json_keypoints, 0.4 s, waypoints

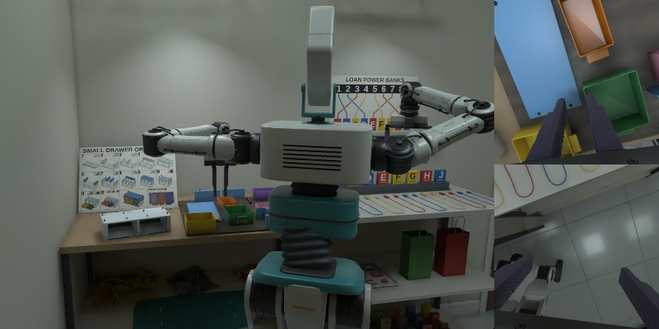R 420 -300 1139, 0 0 -100, 0 -100 0, 128. L 309 406 976, 0 1 -100, 36 -93 -1, 30. Base. Camera -1282 -139 1416, 95 26 -19, 26 -96 1
{"right": {"points": [419.8, -299.6, 1258.6, 419.9, -225.6, 1138.6, 419.9, -373.6, 1138.6]}, "left": {"points": [308.8, 405.8, 1096.1, 317.6, 383.0, 976.0, 299.8, 429.8, 976.3]}, "base": [0.0, 0.0, 0.000]}

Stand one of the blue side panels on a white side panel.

{"right": {"points": [419.9, -299.7, 1258.3, 419.9, -225.7, 1138.3, 419.9, -373.7, 1138.2]}, "left": {"points": [309.7, 309.9, 1093.4, 305.7, 285.5, 973.4, 314.2, 334.9, 973.5]}, "base": [0.1, 0.1, 0.000]}
